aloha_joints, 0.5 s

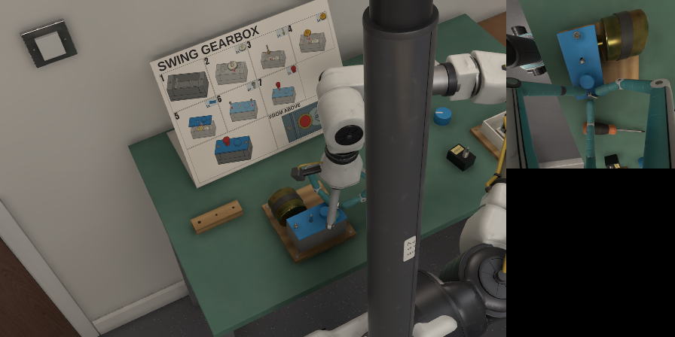R joints 116 56 -94 126 -78 92 -67, 395 -160 49, 1 0 -100, 74 -67 1, 19, tips 0 -16 167, 14 8 167, -14 8 167. Torso joints 218. Base. Camera -141 218 1055, 57 -22 -79, -44 -89 -7
[2.026, 0.973, -1.636, 2.208, -1.354, 1.614, -1.168, 0.11, 0.000, -0.016, 0.167, 0.014, 0.008, 0.167, -0.014, 0.008, 0.167, 0.218, 0.000, 0.000, 0.000]

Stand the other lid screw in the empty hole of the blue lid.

[2.049, 0.970, -1.639, 2.200, -1.331, 1.622, -1.172, 0.11, 0.000, -0.017, 0.168, 0.013, 0.008, 0.167, -0.014, 0.008, 0.167, 0.220, 0.000, 0.000, 0.000]
